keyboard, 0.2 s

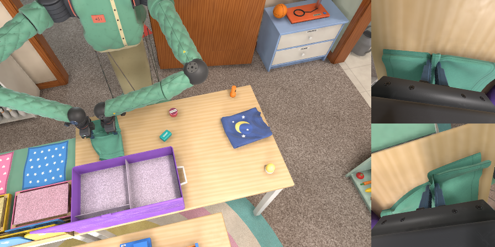R -594 1252 695, 1 100 0, -19 0 98, 9. L -466 1252 719, 0 100 -1, 20 -1 -98, 10. Base. Camera 2048, -5 85 52, 100 5 0

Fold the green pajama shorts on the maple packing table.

R> r2 x3 L> r2 x5
